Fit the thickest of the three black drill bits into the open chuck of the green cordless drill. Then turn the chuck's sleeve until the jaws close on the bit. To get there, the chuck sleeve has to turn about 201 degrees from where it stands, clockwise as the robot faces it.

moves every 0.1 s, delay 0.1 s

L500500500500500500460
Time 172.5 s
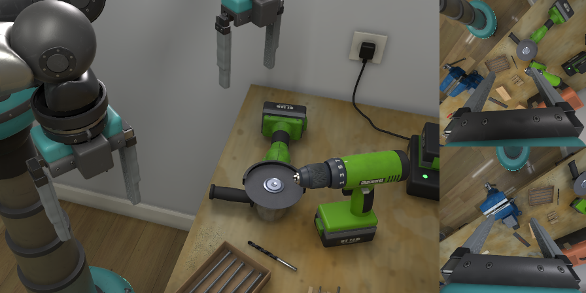C544 R468620338499600500581501559080e402569324 L514617409500600499581501559080e495564474

L500507497499499498460
L500517492496496496460
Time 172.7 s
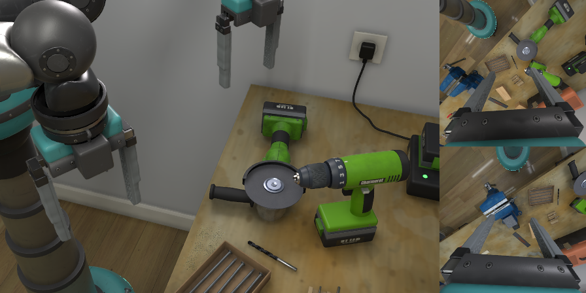C544 R468620338499600500581501559080e402569324 L514619409501600498581500559070e495564474

L501529488493494494460
L501538484491492491464
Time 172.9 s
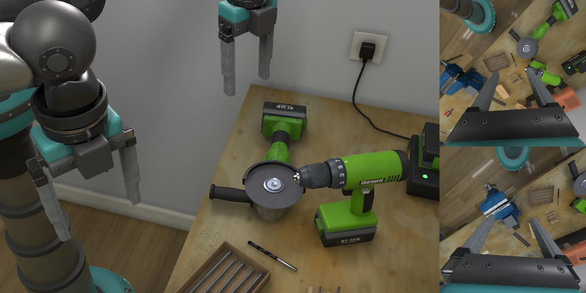C544 R468620338499600500581501559080e402569324 L515625406506600494578499563052e496568476

L501543482489490489500
L502545482489490489500
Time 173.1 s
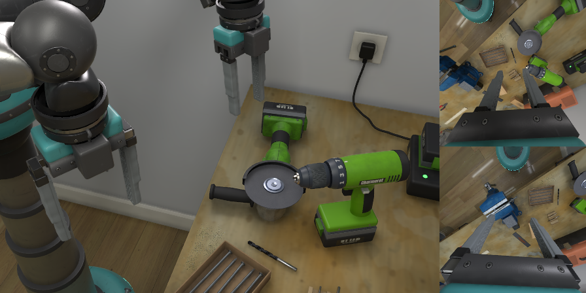C544 R468620338499600500581501559080e402569324 L515634402515598487572498569034e497572477

L503545482488490489500
L504544484488490489500
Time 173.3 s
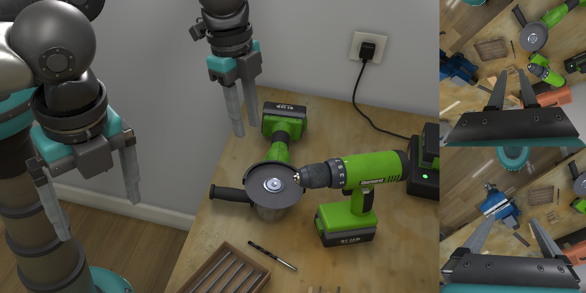C544 R468620338499600500581501559080e402569324 L516647397527594479565499576025e498576477

L505544485490492491500
L505546485493494493500
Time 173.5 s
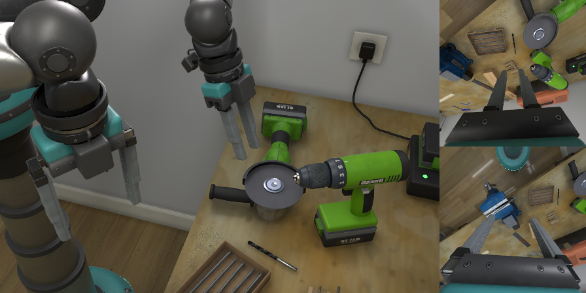C544 R467620338499600500581501559080e402569324 L517654395532591475562500579025e501583475

L507548487496496496500
L509551488
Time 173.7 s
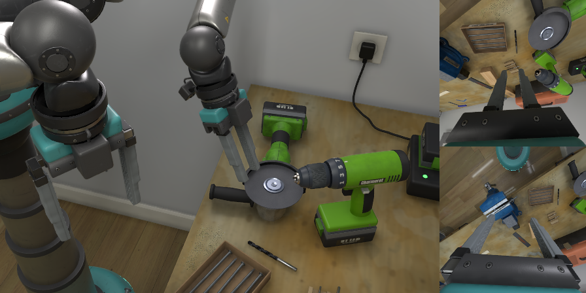C544 R468620338499600500581501559080e402569324 L518665392536590473559500581025e503596474

L510552490499500499500
L511553492
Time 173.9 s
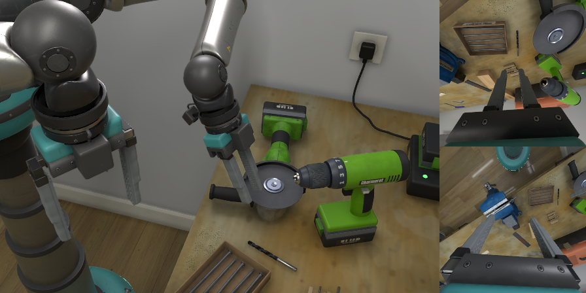C544 R468620338499600500581501559080e402569324 L521677390536589473559501581025e503609472

L513551494
L513550496
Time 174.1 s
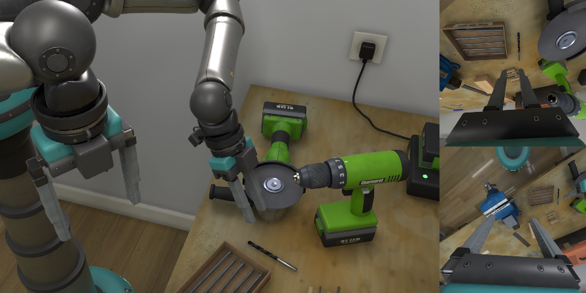C544 R468620338499600500581501559080e402569324 L523688389536589473559501581025e501619471

L513545498
L512538499500501499500
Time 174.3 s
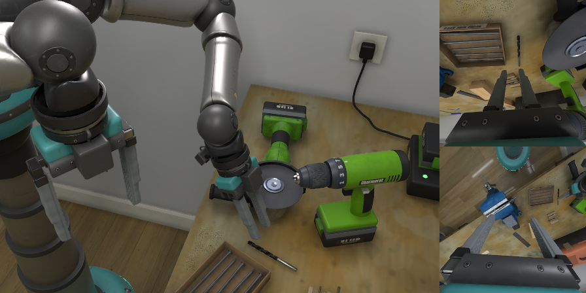C544 R468620338499600500581501559080e402569324 L527701388536589473559500581025e499625469

L510528500
L508519500
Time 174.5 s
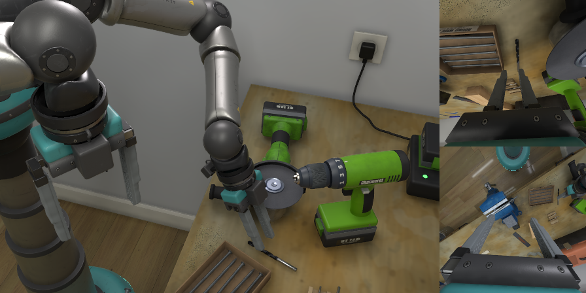C544 R468620338499600500581501559080e402569324 L529706388536589473559500581025e497629468

L505511501
hold
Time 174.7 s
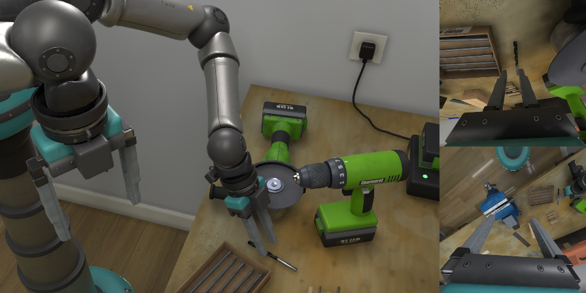C544 R468620338499600500581501559080e402569324 L529708388536589473559500581025e497631467

hold
L501501500
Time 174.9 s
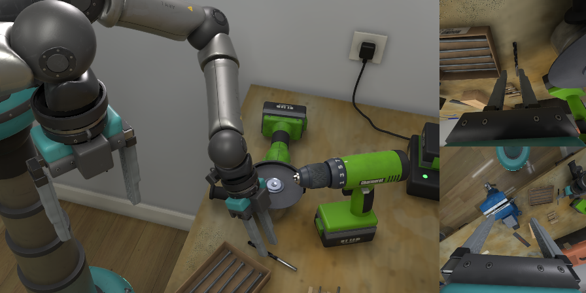C544 R468620338499600500581501559080e402569324 L529708388536589473559500581025e497631467

L504507502
L506513504500499500500
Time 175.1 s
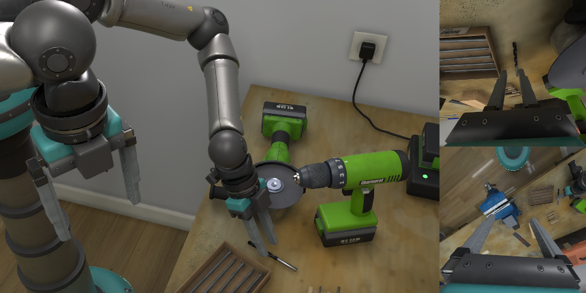C544 R468620338499600500581501559080e402569324 L530709389537589473559500581025e497631467

L505515503
L503514502
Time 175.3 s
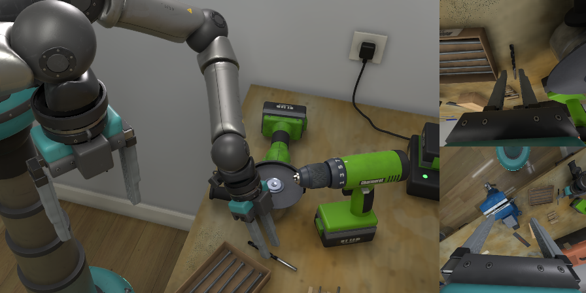C544 R468620338499600500581501559080e402569324 L532714390537589474558500581025e496633466

L502511501
L500509501
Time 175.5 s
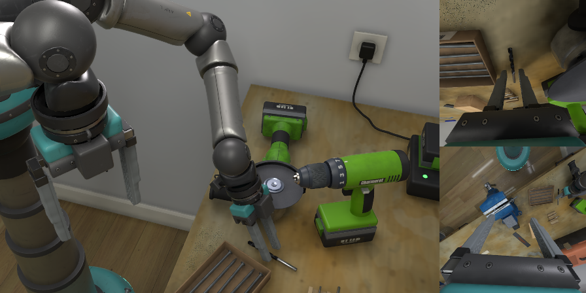C544 R468620338499600500581501559080e402569324 L532716390537589474558500581025e495634466

L500505500
hold
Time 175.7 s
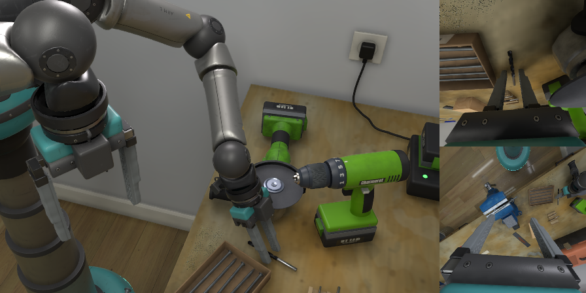C544 R467620338499600500581501559080e402569324 L532716390537589473558500581025e495635466

hold
L500501500500500500475
hold
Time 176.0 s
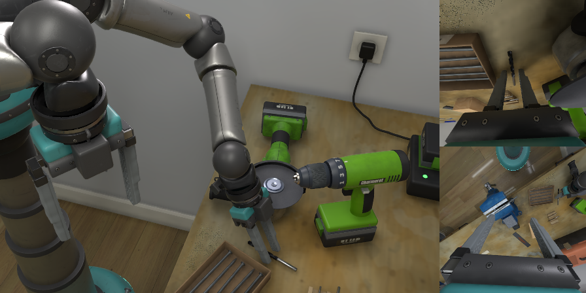C544 R467620338499600500581501559080e402569324 L532716390537589474558500581025e495635466

hold
hold
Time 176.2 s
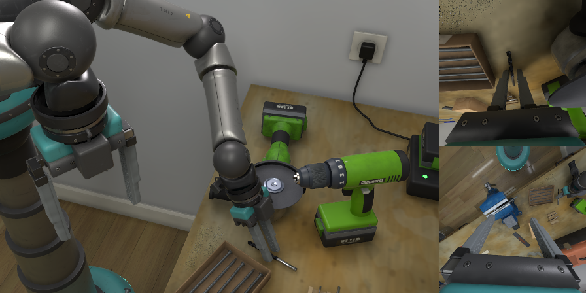C544 R468620338499600500581501559080e402569324 L532716390537589474558500581007e495635466

hold
hold
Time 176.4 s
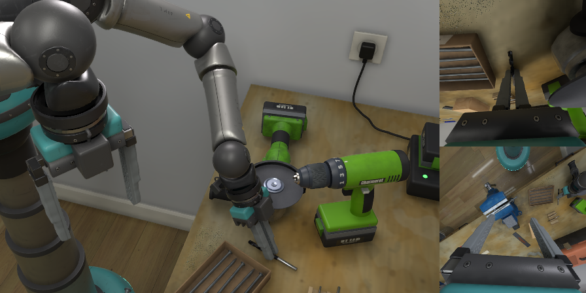C544 R467620338499600500581501559080e402569324 L532716390537589474558500581006e495635466

L500501499
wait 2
L499490499500499500500
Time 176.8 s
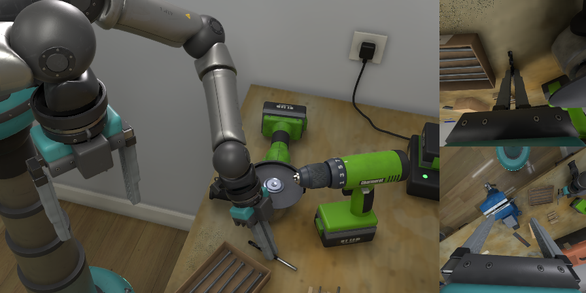C544 R467620338499600500581501559080e402569324 L532716390537589474558500581006e495635466

L498477500500497500500
L496463502500492500500
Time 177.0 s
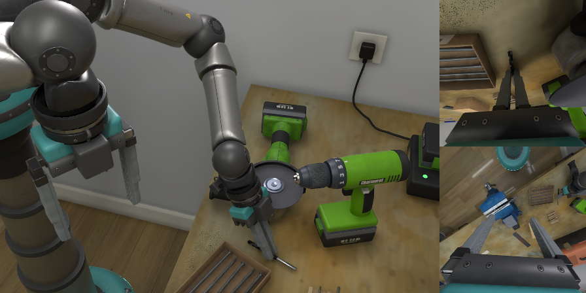C544 R468620338499600500581501559080e402569324 L532714390537589474557500582006e496633467

L492455503500487500500
L487451504500484500500e509482502
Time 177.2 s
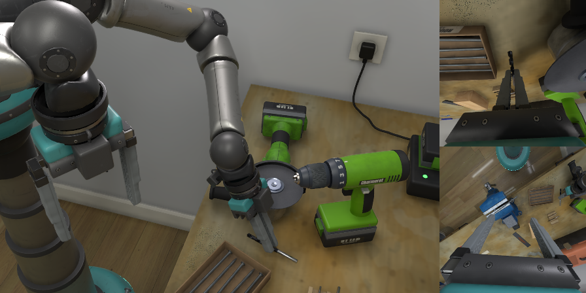C544 R468620338499600500581501559080e402569324 L530705390539589477551500586006e497629468

L483451505500482500500
L480454506500481500500
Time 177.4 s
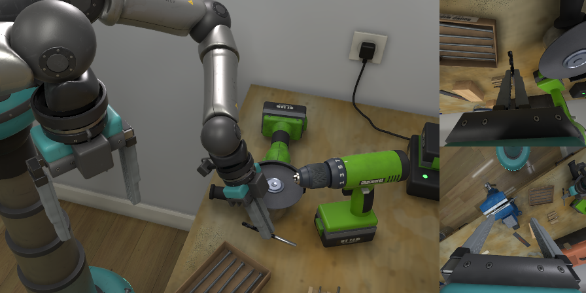C544 R468620338499600500581501559080e402569324 L527694391542589482540500592006e499625468

L479458506500481500500
L482464506500481500500
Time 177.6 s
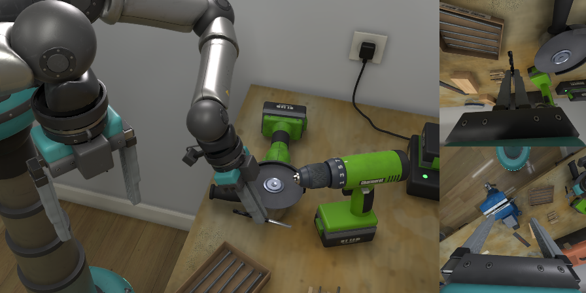C544 R468620338499600500581501559080e402569324 L522684393544589487527500596006e500626467

L487470507501481501500
L493478507501481501500
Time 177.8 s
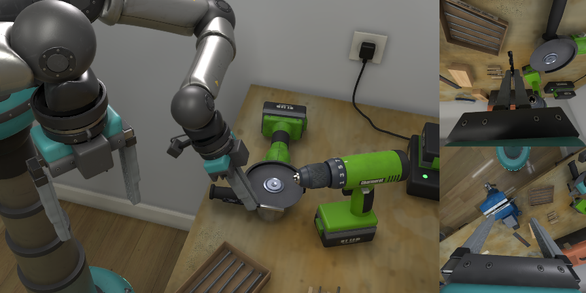C544 R468620338499600500581501559080e402569324 L518675395545589496509500600006e500628464

L499484507500483500500e503504486
L505490506500486500500e507494491
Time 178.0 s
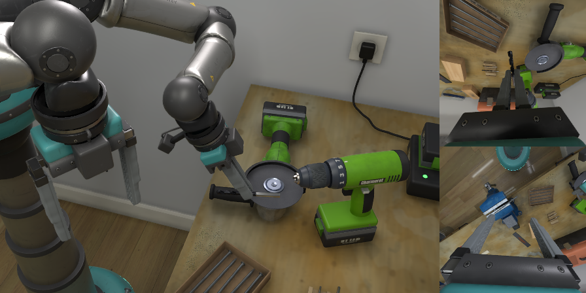C544 R468620338499600500581501559080e402569324 L517671396545589502496500600006e501629461

L510495505500489500500e507490495
L510498503500493500500e505491498
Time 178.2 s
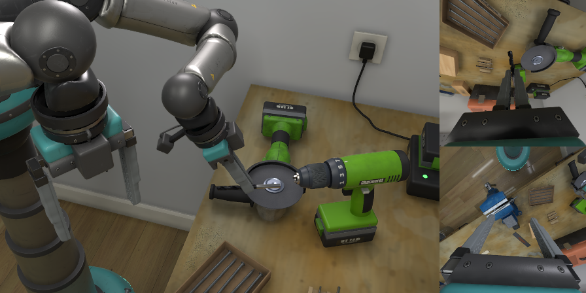C544 R467620338499600500581501559080e402569324 L519670397545589505489500599006e502627460

L508499502500496500500e504492500
Le502495500
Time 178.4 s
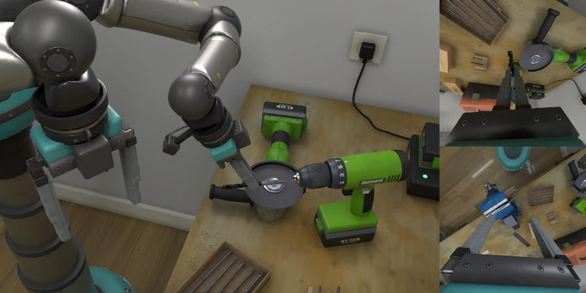C544 R468620338499600500581501559080e402569324 L521670397545589507484500599006e503625460

hold
L500500500
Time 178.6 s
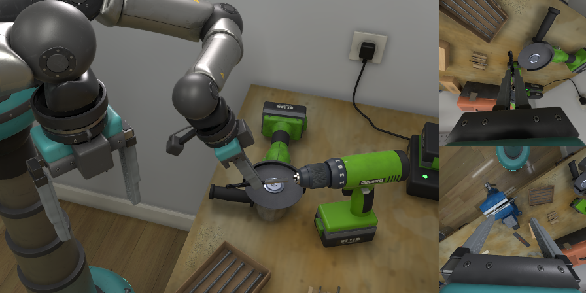C544 R468620338499600500581501559080e402569324 L521670398545589507483500599006e503625460

hold
L501500500
L504500500500499499500
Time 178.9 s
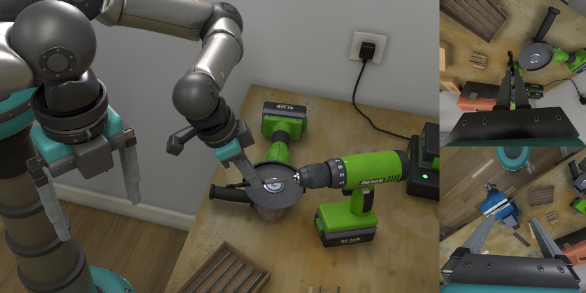C544 R468620338499600500581501559080e402569324 L521670398545589507484500599006e503625460

L507500501
L507499501500500499500
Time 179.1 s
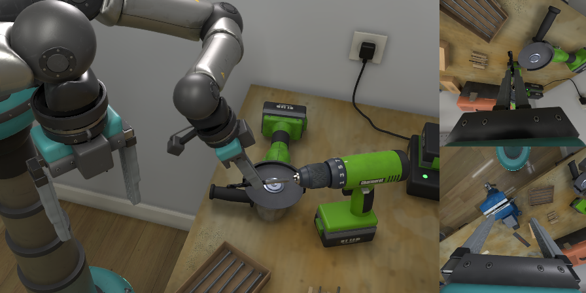C544 R468620338499600500581501559080e402569324 L522670398545589508483500598006e503625460

L508499501
L509500502
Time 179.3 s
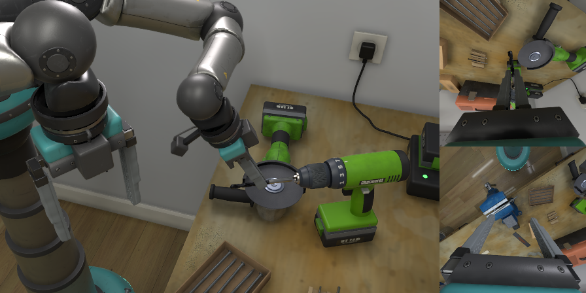C544 R468620338499600500581501559080e402569324 L524669398546589508483500599006e503624460

L510500502
L512500502
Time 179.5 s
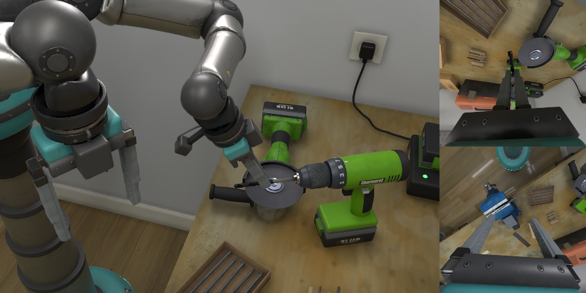C544 R468620338499600500581501559080e402569324 L526670399546589508483500599006e504623461

L513500502
L512500502
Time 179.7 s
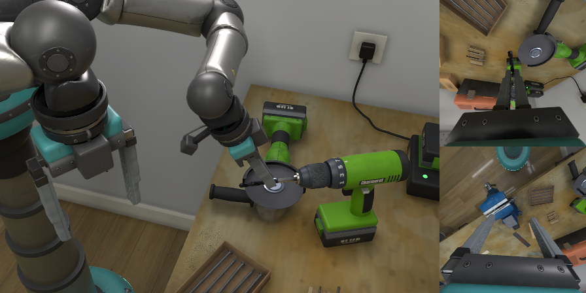C544 R468620338499600500581501559080e402569324 L529669399546589508483500599006e504622462

L510500502
L508500501
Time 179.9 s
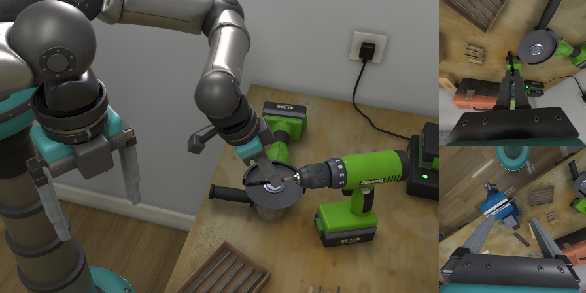C544 R468620338499600500581501559080e402569324 L531670399546589508483500599006e504621462

L506500501
hold
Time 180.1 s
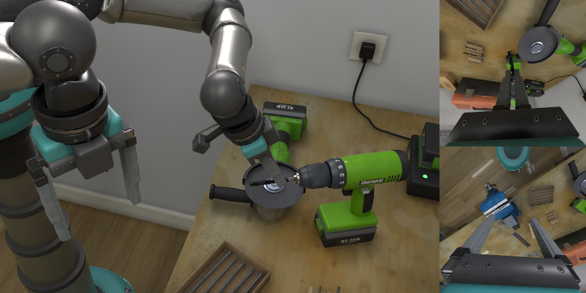C544 R468620338499600500581501559080e402569324 L533670400546589508483500599006e504621463

L501500500
hold
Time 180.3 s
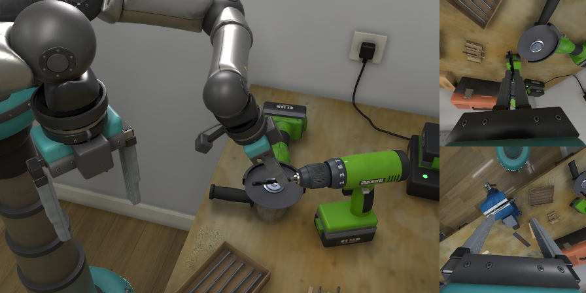C544 R467620338499600500581501559080e402569324 L533670400546589508483500599006e504621463

hold
L501500500500500498540
L501500500500500496540
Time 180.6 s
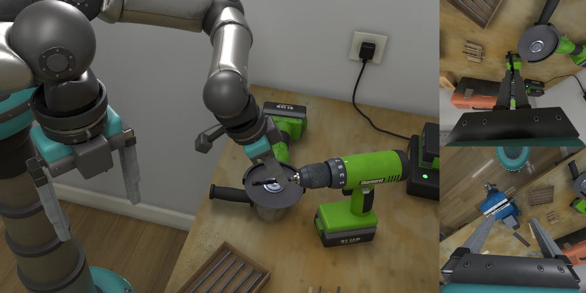C544 R468620338499600500581501559080e402569324 L534669400547588508483501599012e504621463

L500500500500500493540
L500500500499500490540
